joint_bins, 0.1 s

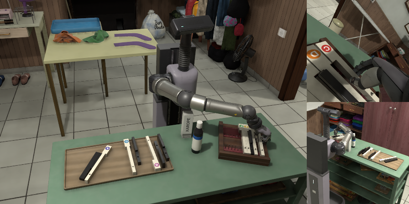R joints 101 -11 80 52 -68 -51 -5, 520 265 49, -5 3 -100, 42 91 1, 10, tips 12 28 105, 20 50 105, 5 50 105, -9 36 47. Torso joints 666. Base. Camera 1377 -507 945, -81 20 -55, 23 97 2

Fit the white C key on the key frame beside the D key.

129 128 129 128 129 127 128 0 128 124 129 128 130 128 128 130 129 128 128 128 128 128 128 128
